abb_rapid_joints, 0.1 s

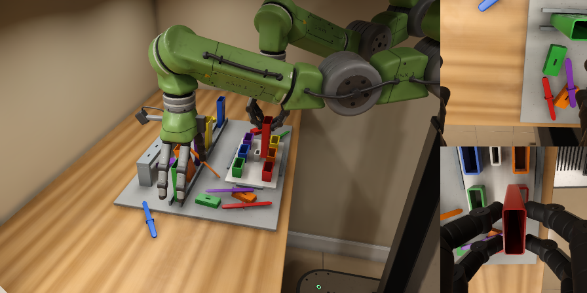R joints -42 -26 87 51 120 147 -17, 372 58 169, 1 -1 -100, -100 0 -1, 15, tips 18 -15 146, 18 16 146, -18 15 146, -18 -15 146. L joints 12 -9 77 39 129 136 -153, 516 290 142, 0 0 -100, 0 -100 0, 126, tips 18 74 147, 18 -74 147, -18 -74 147, -18 74 147. Torso joints 813. Base. Camera 297 865 549, 21 -85 -49, -97 -24 0
T_ROB_R: MoveAbsJ [-41.7,-26.4,87.5,51.2,120.3,146.7,-17.4], vmax, fine, tool0;
T_ROB_R: g_MoveTo 14.9;
T_ROB_R: Set_thumb [18.4,-14.6,145.9];
T_ROB_R: Set_index [18.4,16.3,145.9];
T_ROB_R: Set_middle [-18.4,15.4,145.7];
T_ROB_R: Set_ring [-18.4,-15.5,145.5];
T_ROB_L: MoveAbsJ [11.8,-9.3,76.6,39.3,129.2,135.7,-152.7], vmax, fine, tool0;
T_ROB_L: g_MoveTo 126.1;
T_ROB_L: Set_thumb [18.4,74.0,146.6];
T_ROB_L: Set_index [18.4,-74.1,146.5];
T_ROB_L: Set_middle [-18.4,-74.1,146.5];
T_ROB_L: Set_ring [-18.4,74.1,146.5];
Set_torso [813.0];
Set_base [0.0,0.0,0.0];

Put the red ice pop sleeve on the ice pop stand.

T_ROB_R: MoveAbsJ [-44.4,-25.6,85.9,51.9,120.7,146.9,-14.7], vmax, fine, tool0;
T_ROB_R: g_MoveTo 0.1;
T_ROB_R: Set_thumb [18.4,-0.3,139.9];
T_ROB_R: Set_index [18.4,-4.6,136.7];
T_ROB_R: Set_middle [-18.4,-4.4,136.8];
T_ROB_R: Set_ring [-18.4,4.8,136.7];
T_ROB_L: MoveAbsJ [11.8,-9.2,76.5,39.3,129.2,135.6,-152.6], vmax, fine, tool0;
Set_base [0.2,-0.1,0.0];
